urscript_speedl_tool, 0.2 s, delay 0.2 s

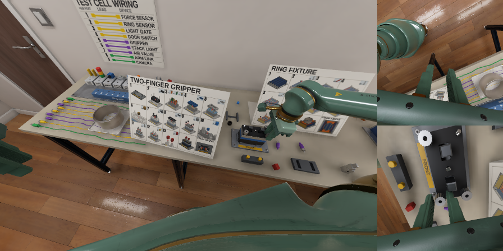R 342 453 295, 0 100 0, 17 0 99, 23. L -348 256 95, 0 100 0, -62 0 79, 25. Base. Camera 552, 0 80 61, 100 0 0

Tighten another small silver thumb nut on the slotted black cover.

speedl(in_tool([0.000, 0.001, 0.000, 0.00, -0.01, 2.04]), a=5) # right
rq_move(218) # right
speedl(in_tool([0.000, 0.000, 0.000, 0.00, 0.00, 0.00]), a=5) # left
rq_move(198) # left
set_base([0.000, 0.000, 0.00])
